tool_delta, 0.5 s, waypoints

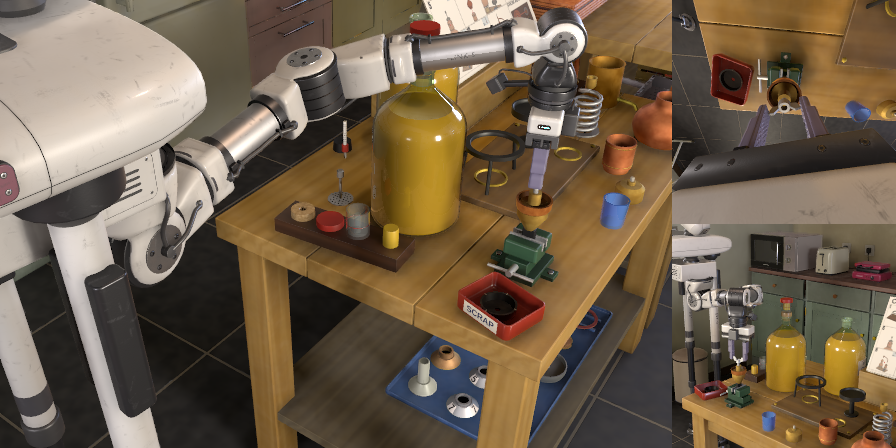R 311 616 1047, -1 100 0, 32 0 95, 43. Base. Camera 802, -1 56 83, 100 1 0

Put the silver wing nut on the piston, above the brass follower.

R500499509500500500497 B500500500
